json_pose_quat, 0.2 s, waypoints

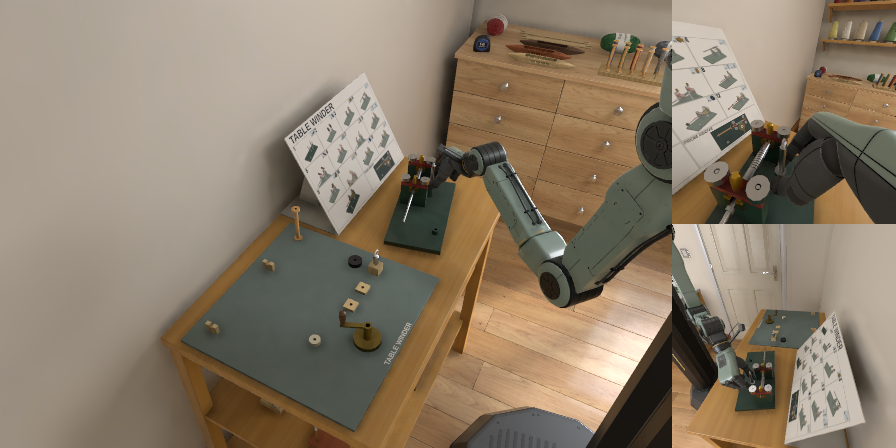R 494 -456 69, 50 0 -86, 4 -100 3, 8, tips 20 36 149, 21 72 151, 8 55 76, -14 51 67. Base. Camera 332 761 976, 26 -70 -66, -94 -34 -2
{"arm": {"position": [0.494, -0.456, 0.069], "rotation": [0.008, 0.965, 0.023, 0.261], "gripper": 0.008, "thumb": [0.020, 0.036, 0.149], "index": [0.021, 0.072, 0.151], "middle": [0.008, 0.055, 0.076], "ring": [-0.014, 0.051, 0.067]}, "base": [0.000, 0.000, 0.000]}

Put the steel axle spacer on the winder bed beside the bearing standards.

{"arm": {"position": [0.492, -0.455, 0.073], "gripper": 0.010, "thumb": [0.020, 0.033, 0.149], "index": [0.021, 0.074, 0.151], "ring": [-0.014, 0.052, 0.067]}}
